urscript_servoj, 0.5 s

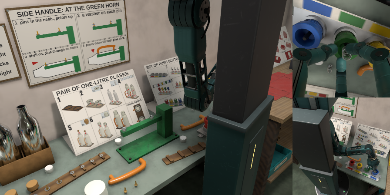R joints 89 7 108 -15 -79 -159, 59 -396 837, 0 0 -100, 38 92 0, 17, tips 0 -16 152, 15 9 152, -16 9 152. Torso joints 684. Base. Camera -327 627 1391, 63 -64 -44, -73 -68 -5
servoj([1.5544, 0.1308, 1.8926, -0.2612, -1.3710, -2.7681])
rq_move(225)
set_thumb([0.000, -0.016, 0.152])
set_index([0.015, 0.009, 0.152])
set_middle([-0.016, 0.009, 0.152])
set_torso([0.684])
set_base([0.000, 0.000, 0.0000])

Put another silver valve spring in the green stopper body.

servoj([1.5541, 0.1232, 1.8702, -0.2635, -1.3413, -2.7593])
rq_move(226)
set_thumb([0.000, -0.018, 0.152])
set_middle([-0.015, 0.009, 0.152])
set_base([0.000, 0.000, -0.0001])
